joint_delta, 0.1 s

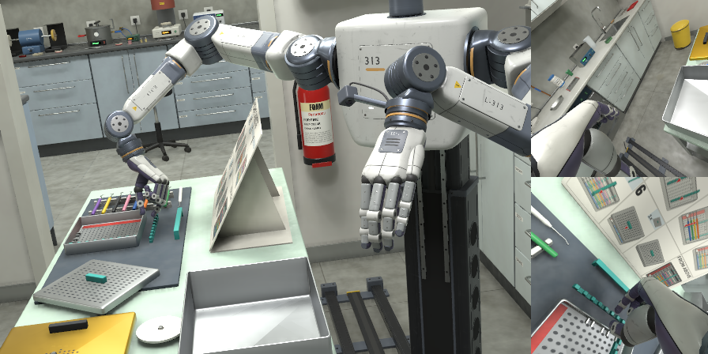R joints 52 108 -88 88 -50 69 17, 255 -620 62, 38 -9 -92, -47 84 -27, 5, tips 15 32 124, 15 61 126, 6 44 74, -10 40 66, -22 39 60. L joints 65 33 -46 102 42 -98 45, 614 165 248, 0 0 -100, -100 0 0, 96, tips 15 12 123, 21 -106 124, 4 -106 125, -13 -107 122, -28 -104 102. Torso joints 750. Base. Camera 1487 538 631, -80 -52 -30, -51 85 -11

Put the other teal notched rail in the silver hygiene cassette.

R493494501505477506487501t500500500i500500500m500500500r499500500l501500499 B500500500
